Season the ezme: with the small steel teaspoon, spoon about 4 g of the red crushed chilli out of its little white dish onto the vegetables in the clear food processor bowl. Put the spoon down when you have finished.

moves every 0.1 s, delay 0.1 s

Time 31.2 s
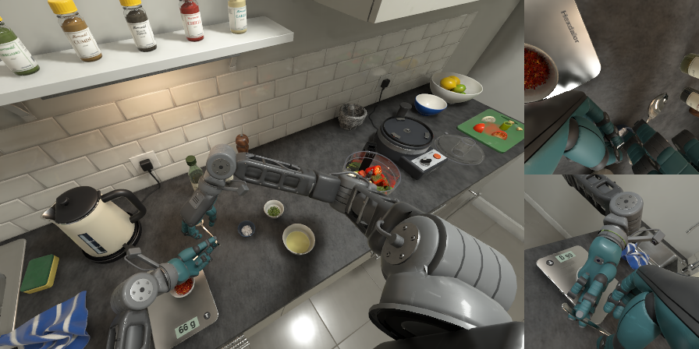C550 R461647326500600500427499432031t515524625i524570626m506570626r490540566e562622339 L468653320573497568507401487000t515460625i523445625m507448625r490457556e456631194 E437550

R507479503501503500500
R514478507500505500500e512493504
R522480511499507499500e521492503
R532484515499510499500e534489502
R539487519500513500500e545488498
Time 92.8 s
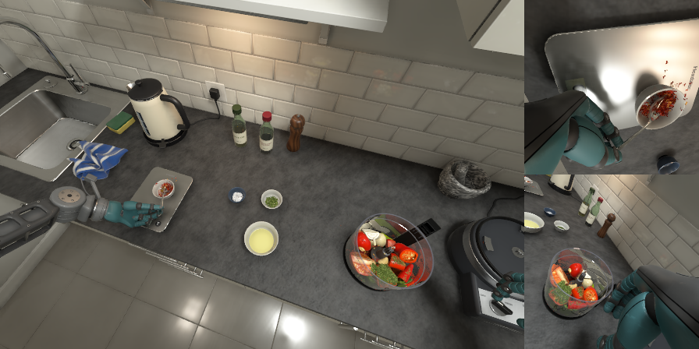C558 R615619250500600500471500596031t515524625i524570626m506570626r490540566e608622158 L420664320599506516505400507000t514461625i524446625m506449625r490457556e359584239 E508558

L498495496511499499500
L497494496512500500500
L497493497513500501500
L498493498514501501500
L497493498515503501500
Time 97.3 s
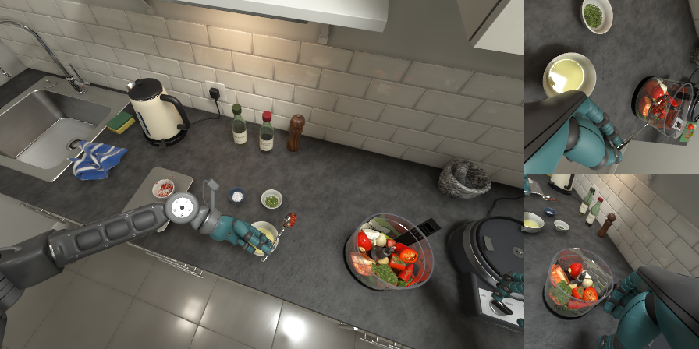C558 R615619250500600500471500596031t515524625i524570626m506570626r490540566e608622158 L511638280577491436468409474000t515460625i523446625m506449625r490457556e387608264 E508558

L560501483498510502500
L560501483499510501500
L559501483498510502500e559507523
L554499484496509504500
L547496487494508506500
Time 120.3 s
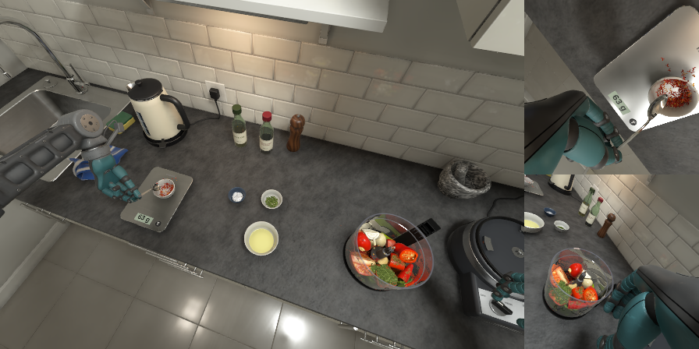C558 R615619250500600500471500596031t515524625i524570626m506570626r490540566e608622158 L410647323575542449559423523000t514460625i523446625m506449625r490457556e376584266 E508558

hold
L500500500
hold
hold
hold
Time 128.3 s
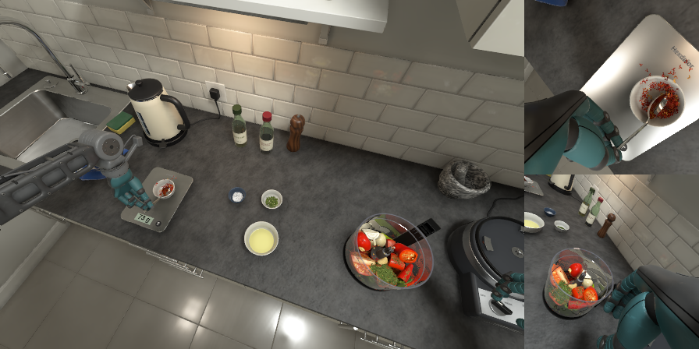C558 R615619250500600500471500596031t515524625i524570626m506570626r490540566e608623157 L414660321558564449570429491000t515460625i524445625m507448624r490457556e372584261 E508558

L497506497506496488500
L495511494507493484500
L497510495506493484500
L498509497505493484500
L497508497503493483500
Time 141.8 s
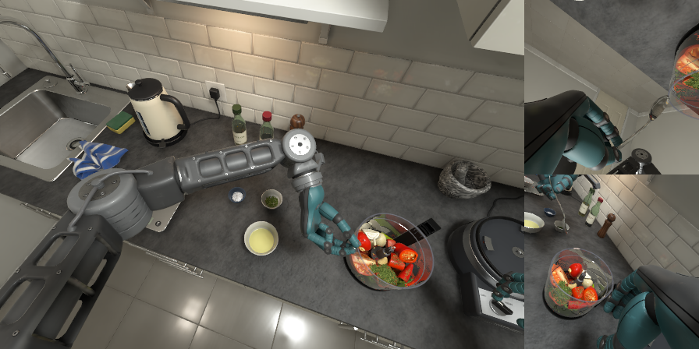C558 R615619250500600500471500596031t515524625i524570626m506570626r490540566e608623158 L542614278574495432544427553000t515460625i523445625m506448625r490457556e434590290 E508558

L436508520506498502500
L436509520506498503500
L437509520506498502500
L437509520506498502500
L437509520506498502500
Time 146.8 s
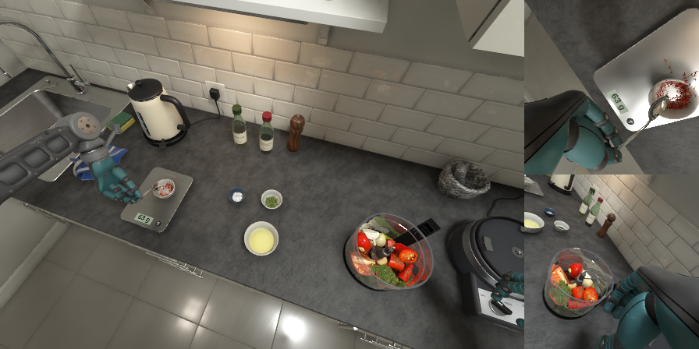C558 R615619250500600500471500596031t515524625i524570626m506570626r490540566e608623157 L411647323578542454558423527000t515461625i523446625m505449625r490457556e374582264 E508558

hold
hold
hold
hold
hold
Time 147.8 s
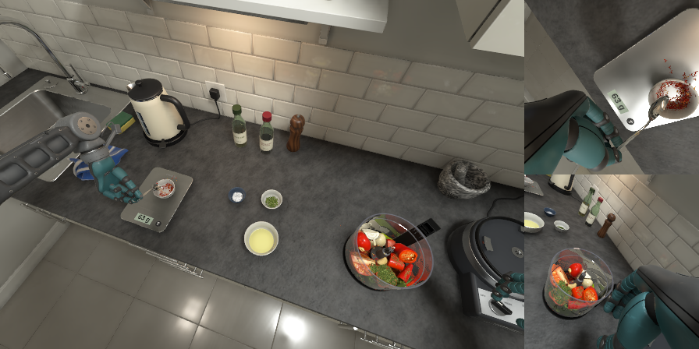C558 R615619250500600500471500596031t515524625i524570626m506570626r490540566e608623157 L411647323578542454558423527000t515461625i523446625m505449625r490457556e374582264 E508558

hold
hold
hold
hold
hold
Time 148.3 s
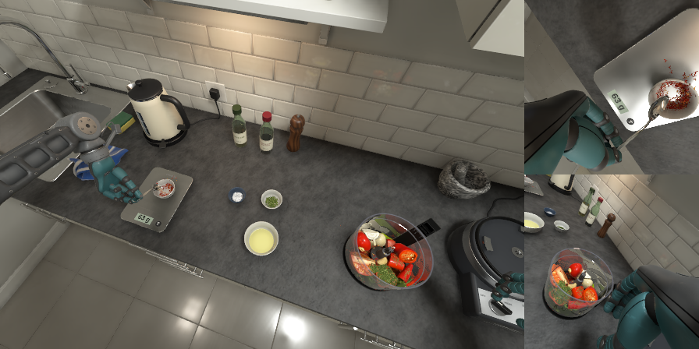C558 R615619250500600500471500596031t515524625i524570626m506570626r490540566e608623157 L411647323578542454558423527000t515461625i523446625m505449625r490457556e374582264 E508558

hold
hold
hold
hold
hold
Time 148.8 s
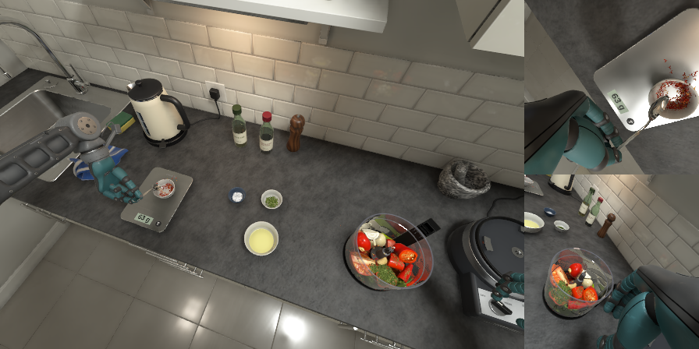C558 R615619250500600500471500596031t515524625i524570626m506570626r490540566e608623157 L411647323578542454558423527000t515461625i523446625m505449625r490457556e374582264 E508558

hold
hold
hold
hold
hold
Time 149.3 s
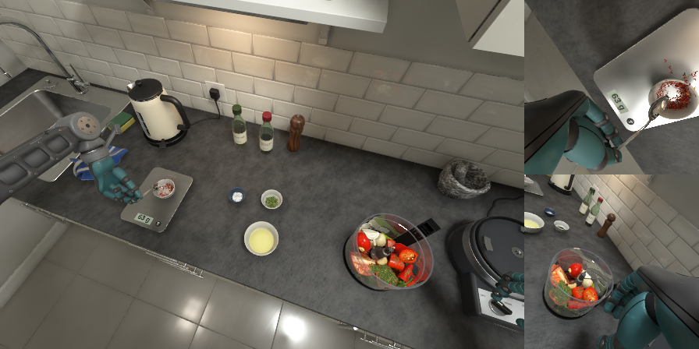C558 R615619250500600500471500596031t515524625i524570626m506570626r490540566e608623157 L411647323578542454558423527000t515461625i523446625m505449625r490457556e374582264 E508558

hold
hold
hold
hold
hold
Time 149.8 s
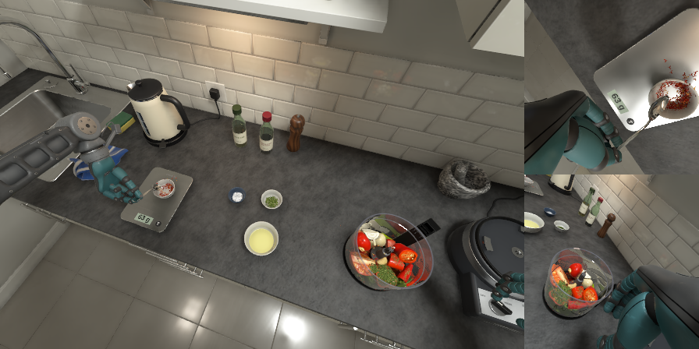C558 R615619250500600500471500596031t515524625i524570626m506570626r490540566e608623157 L411647323578542454558423527000t515461625i523446625m505449625r490457556e374582264 E508558

hold
hold
hold
L499504500
L498508500
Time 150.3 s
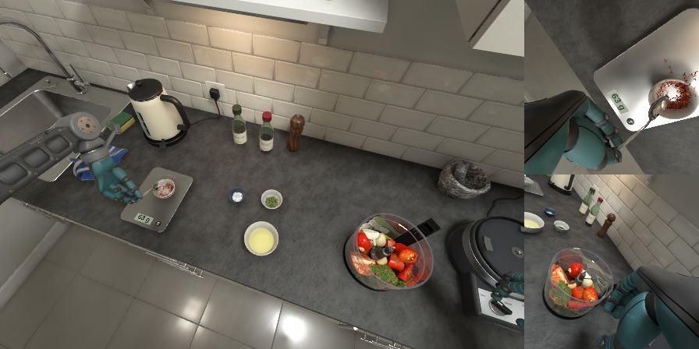C558 R615619250500600500471500596031t515524625i524570626m506570626r490540566e608623157 L411648323578542454558423527000t515461625i523446625m505449625r490457556e374582264 E508558

L498510500
L498509501
L498509501
L498510500
L499511500
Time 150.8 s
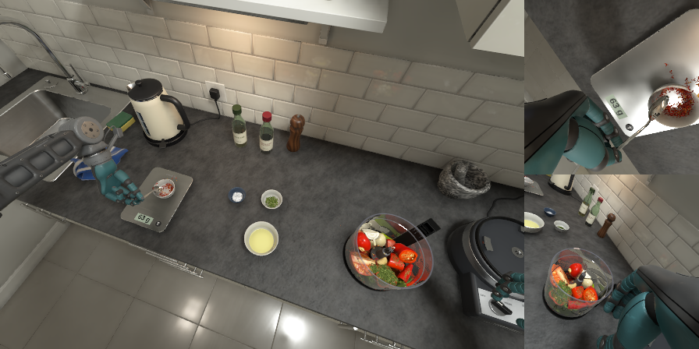C558 R615619250500600500471500596031t515524625i524570626m506570626r490540566e608623157 L410652323578542454558423527000t515461625i523446625m505449625r490457556e375584265 E508558

L499512500
L500509499503500501500
L501507497506501501500
L501508495511503502500
L502510494515504503500
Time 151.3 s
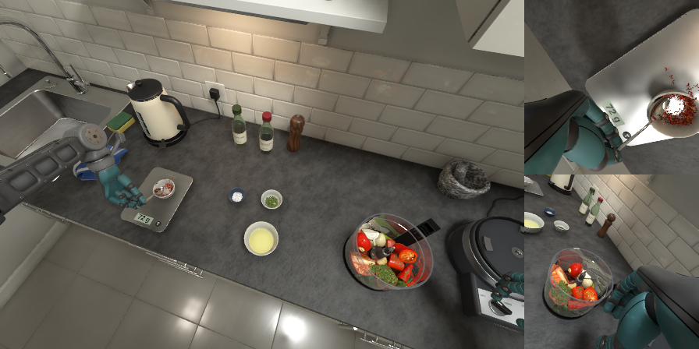C558 R615619250500600500471500596031t515524625i524570626m506570626r490540566e608623157 L410658322577546456559422522000t514461625i523446625m505449625r490457556e373584262 E508558

L504508494514505504500
L506505497510505505500
L506503500506504504500
L506502501503504503500
L506501501502503502500
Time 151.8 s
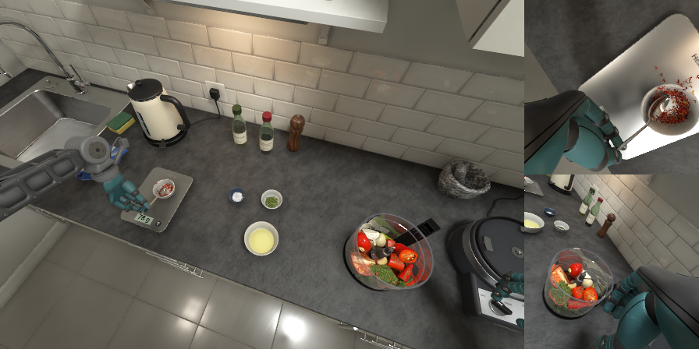C558 R615619250500600500471500596031t515524625i524570626m506570626r490540566e608623157 L412661321570558460565424502000t514461625i523446625m505449625r490457556e369583258 E508558

L507500501501503502500
L506499501501504503500
L506497502500504504500
L507492504495505506500
L507489506491505507500
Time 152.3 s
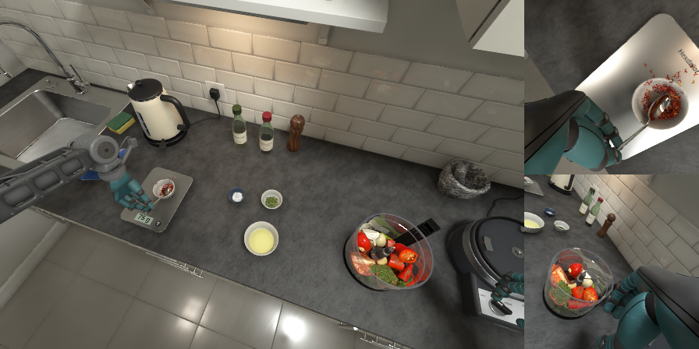C558 R615619250500600500471500596031t515524625i524570626m506570626r490540566e608623157 L415661321564563456569428497000t514461625i523446625m505449625r490457556e372583261 E508558

L505492505494503502500
L500499500501499496500
L497506495507496491500
L497510494510494487500
L497511495509493485500
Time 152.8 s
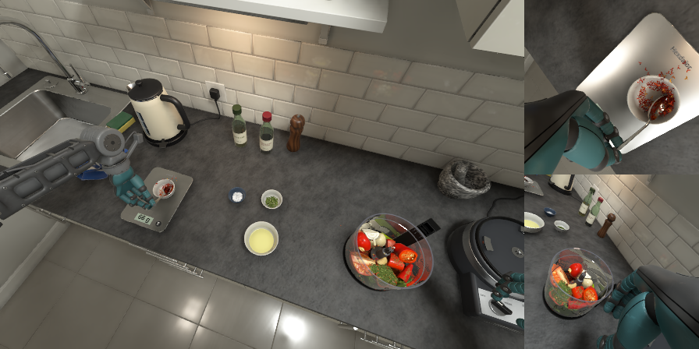C558 R615619250500600500471500596031t515524625i524570626m506570626r490540566e608623157 L416660322566560455566425497000t514461625i523446625m505449625r490457556e370583259 E508558

L497510495508493484500
L498508497506493484500
L498507498504493484500
L498506499501493483500
L498505500499493482500
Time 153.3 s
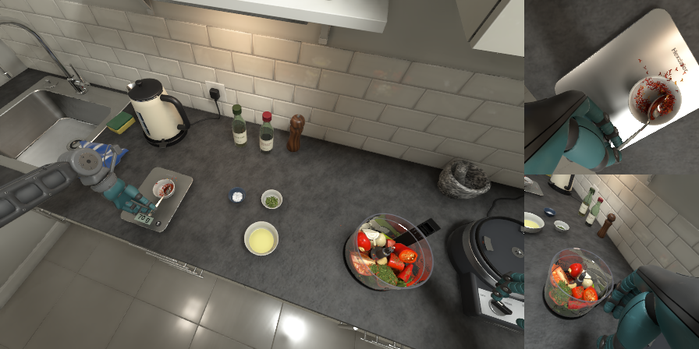C558 R615619250500600500471500596031t515524625i524570626m506570626r490540566e608623157 L416664320586541470542409495000t514461625i523446625m505449625r490457556e365585251 E508558

L498505500498493481500e501505499
L499505500498493482500t499489497m500506497e502507501
L498504500498494485500
L499503499498495488500
L499502499500497492500
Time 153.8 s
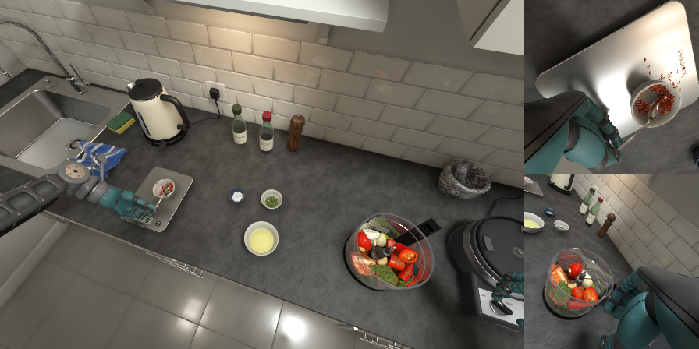C558 R615619250500600500471500596031t515524625i524570626m506570626r490540566e608622158 L416665321597512480513401503000t514461625i523446625m505449625r490457556e366589251 E508558

L498500498503498494500
L497499498505499496500
L496498497505499497500
L496496498506499497500
L495494497508499496500
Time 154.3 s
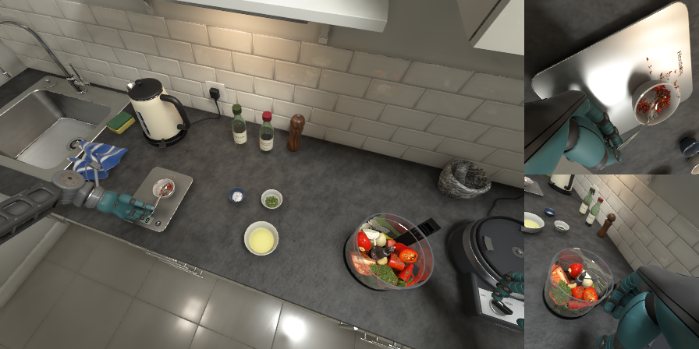C558 R615619250500600500471500596031t515524625i524570626m506570626r490540566e608622158 L414664320599504484504400497000t514461625i523446625m505449625r490457556e364589248 E508558

L495493497509500496500
L495493498510500496500
L496493499511501497500
L497493499512502497500
L495494500514504497500
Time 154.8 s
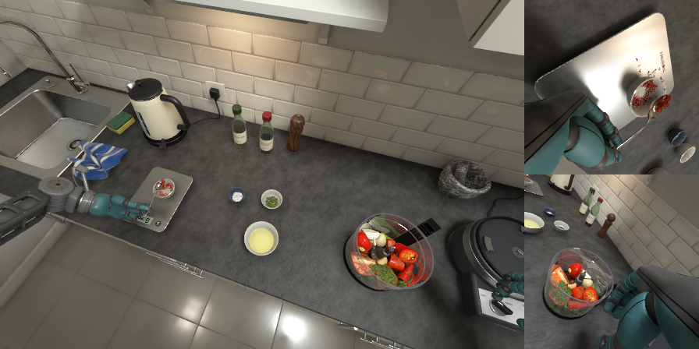C558 R615619250500600500471500596031t515524625i524570626m506570626r490540566e608622158 L412660319599501484497402479000t514461625i523446625m505449625r490457556e362587243 E508558

L495495502515505497500
L495495503515505497500
L497494502514504497500
L498493502515503496500
L499494502515501496500
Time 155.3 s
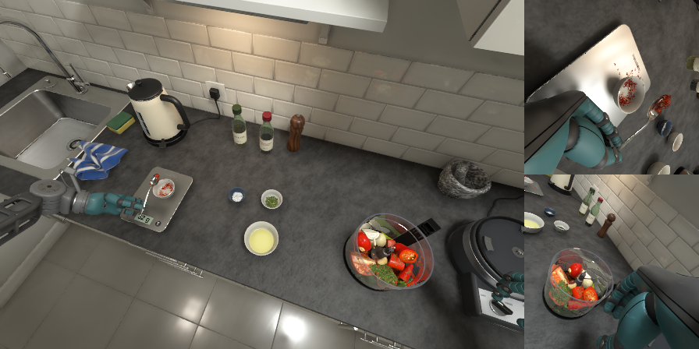C558 R615619250500600500471500596031t515524625i524570626m506570626r490540566e608622158 L410657320597500476489412455000t514461625i523446625m505449625r490457556e361587242 E508558

L500492502512501497500
L500489501508501498500
L499486501
L499483499499500500500
L500480498494500501500
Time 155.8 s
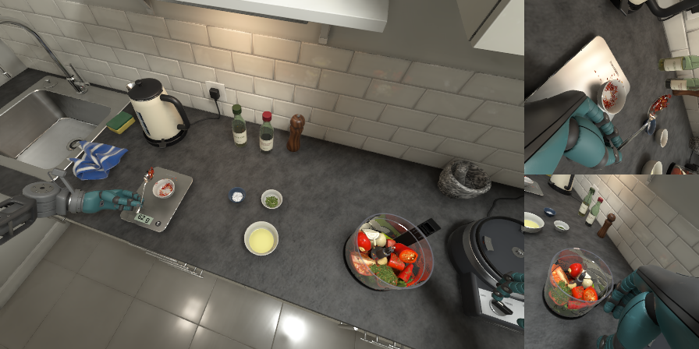C558 R615619250500600500471500596031t515524625i524570626m506570626r490540566e608622158 L409652320597500475485420442000t514461625i523446625m505449625r490457556e360585239 E508558

L499479498492500502500
L499487498494500502500
L499495499
hold
hold
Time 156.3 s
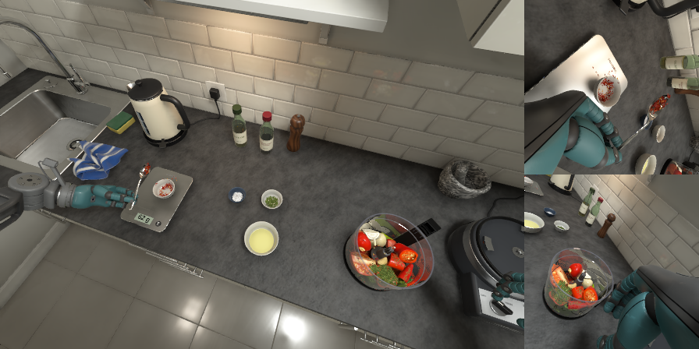C558 R615619250500600500471500596031t515524625i524570626m506570626r490540566e608622158 L409645319597500475487415449000t514461625i523446625m505449625r490457556e359581238 E508558

hold
hold
hold
hold
hold
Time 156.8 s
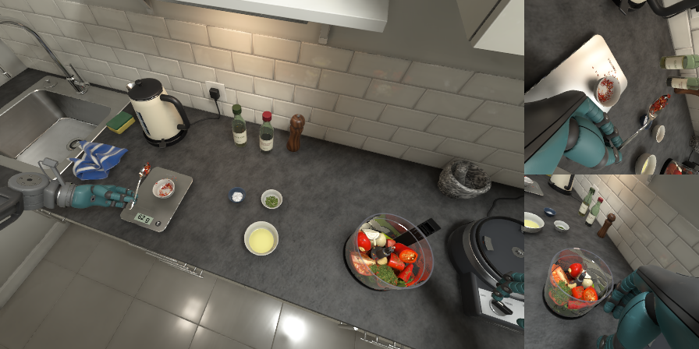C558 R615619250500600500471500596031t515524625i524570626m506570626r490540566e608622158 L409645319597500475487415449000t514461625i523446625m505449625r490457556e359582238 E508558

hold
hold
hold
hold
hold
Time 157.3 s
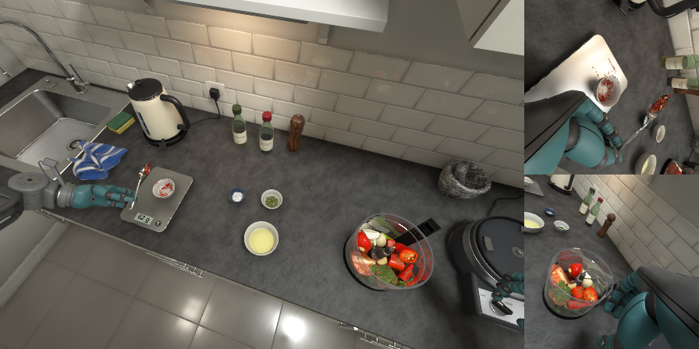C558 R615619250500600500471500596031t515524625i524570626m506570626r490540566e608622158 L409645319597500475487415449000t514461625i523446625m505449625r490457556e359582238 E508558

hold
hold
hold
hold
hold
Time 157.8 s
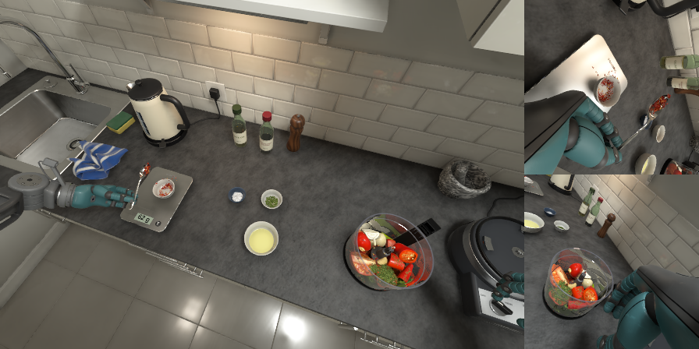C558 R615619250500600500471500596031t515524625i524570626m506570626r490540566e608622158 L409645319597500475487415449000t514461625i523446625m505449625r490457556e359582238 E508558

hold
hold
hold
hold
hold
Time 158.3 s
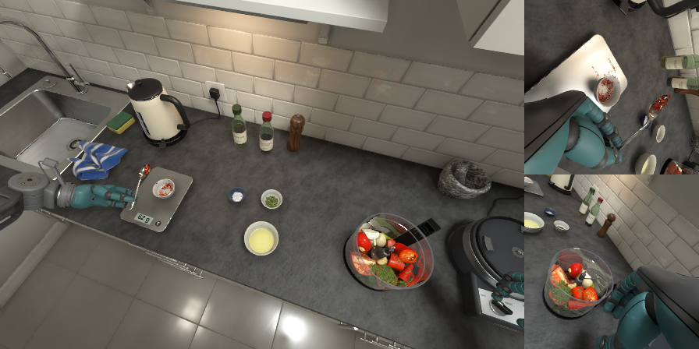C558 R615619250500600500471500596031t515524625i524570626m506570626r490540566e608622158 L409645319597500475487415449000t514461625i523446625m505449625r490457556e359582238 E508558

hold
hold
hold
L504500498500501499500
L509499496500501498500
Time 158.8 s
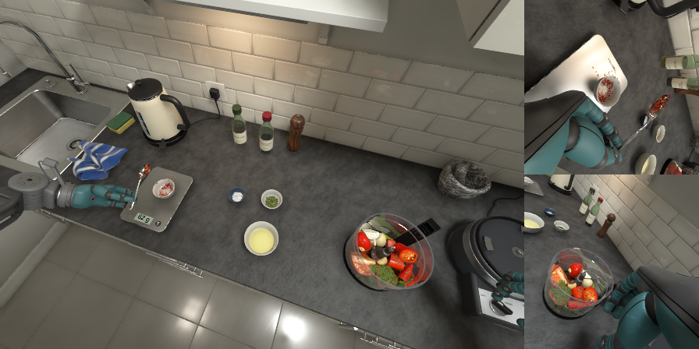C558 R615619250500600500471500596031t515524625i524570626m506570626r490540566e608622158 L409645319597500475487415449000t514461625i523446625m505449625r490457556e359582238 E508558

L516499493499502497500
L523498491499502496500
L532497488499503495500
L540496484498504496500
L546494481497504497500
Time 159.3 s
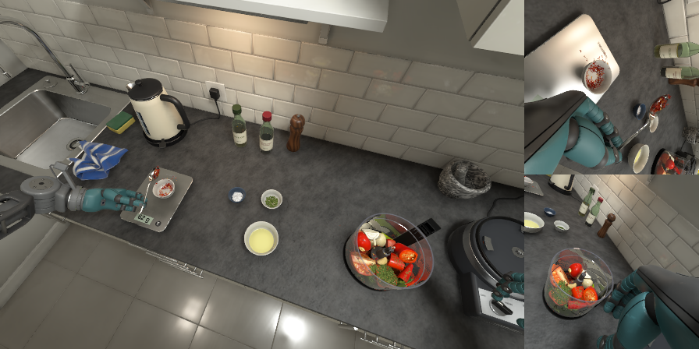C558 R615619250500600500471500596031t515524625i524570626m506570626r490540566e608622158 L421644314595493471479415451000t514461625i523446625m505449625r490457556e358582237 E508558

L550492480497503498500
L552491479497503499500
L554491479496504500500
L556492479496505501500e503502508
L556493480496505502500e505505512
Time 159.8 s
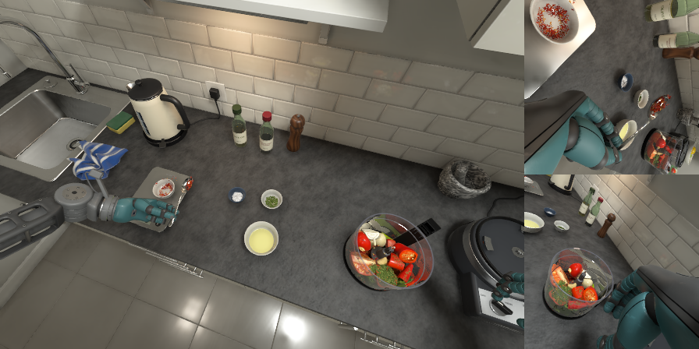C558 R615619250500600500471500596031t515524625i524570626m506570626r490540566e608622158 L448639303593489465474413458000t514461625i523446625m505449625r490457556e359582238 E508558

L556495481497506502500e508509517
L557498481497508501500
L558499482498509501500
L558500483498510501500
L558501483499510501500
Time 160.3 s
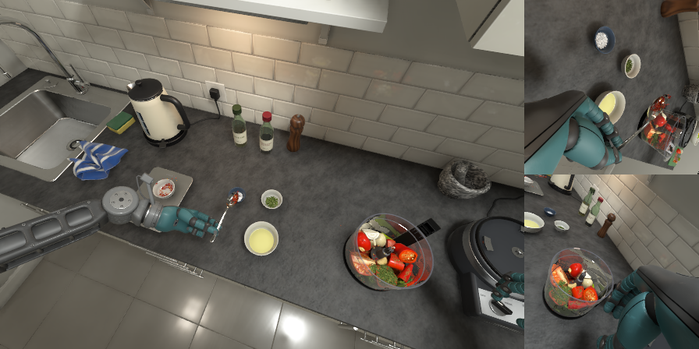C558 R615619250500600500471500596031t515524625i524570626m506570626r490540566e608623157 L478638292588490453471410467000t514461625i523446625m505449625r490457556e366590250 E508558

L558501483499510501500e529518535
L558501483499510501500e533515537
L558501483498510502500
L558501483498510502500
L559500482499510501500
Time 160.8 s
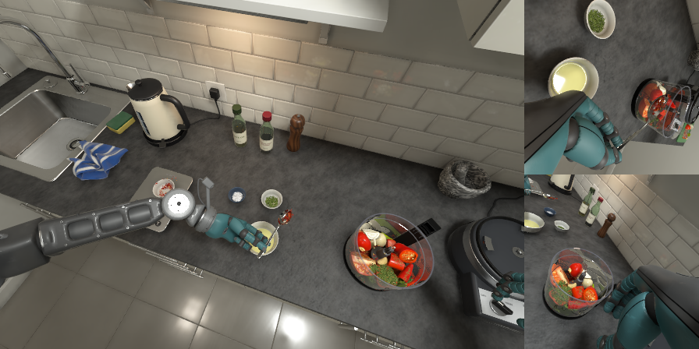C558 R615619250500600500471500596031t515524625i524570626m506570626r490540566e608622158 L508638282577490437468409475000t514461625i523446625m505449625r490457556e385599268 E508558

L559501482499509501500e550510531
L558501482499509501500e554508528
L557501483498509502500e556507524
L555500484498509502500e558506520
L549498486496509505500
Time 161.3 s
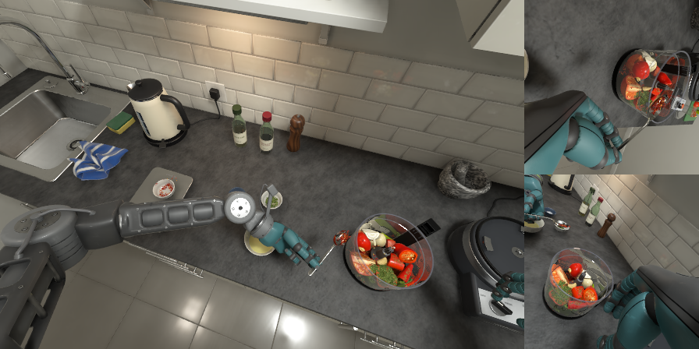C558 R615619250500600500471500596031t515524625i524570626m506570626r490540566e608623157 L538639272565489425466407484000t514461625i523446625m505449625r490457556e413604282 E508558

L541496489493508508500
L531493493489506512500
L522490497486504516500
L512487501484503520500
L506485503483502522500
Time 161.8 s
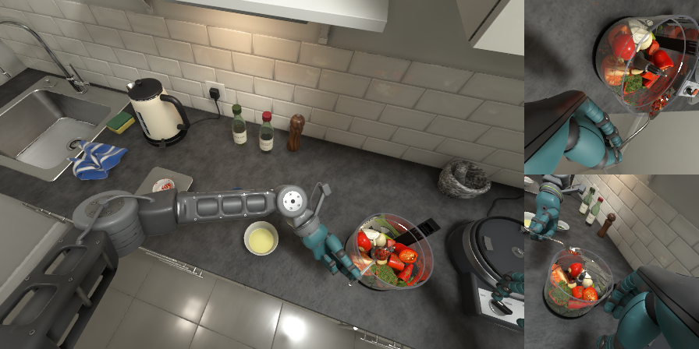C558 R615619250500600500471500596031t515524625i524570626m506570626r490540566e608622158 L555635267558487420485401505000t514461625i523446625m505449625r490457556e436600287 E508558

L504485504481501523500
L504485505480500523500e527483504
L507486505480499522500e525492499
L509486506481496521500e523500497
L512488505480493521500e520509494
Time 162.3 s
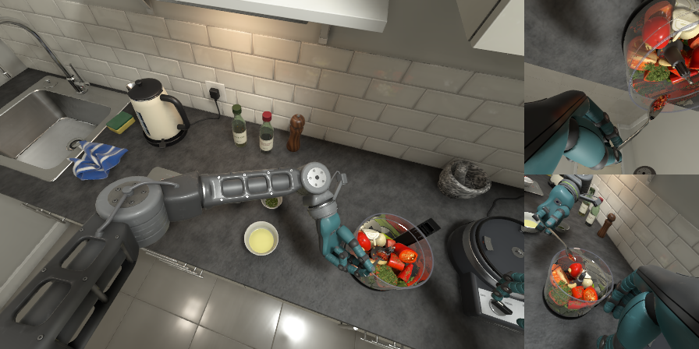C558 R615619250500600500471500596031t515524625i524570626m506570626r490540566e608622158 L558627270564485424525411538000t514461625i523446625m505449625r490457556e449594287 E508558

L514488506481491521500e518510493
L516489507481489520500e515507494
L517490507482488518500e512503496
L515492506485490516500e510502496
L512493505488492513500e507499498
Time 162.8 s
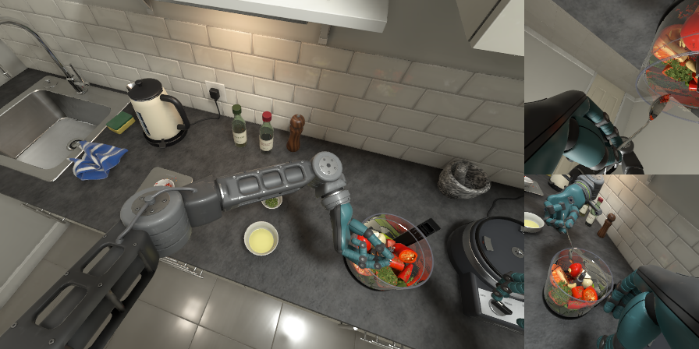C558 R615619250500600500471500596031t515524625i524570626m506570626r490540566e608623158 L566622273579488440542439567000t514461625i523446625m505449625r490457556e455597285 E508558

L508495503492494509500
L505497502495496505500
L502498501497498502500
hold
hold
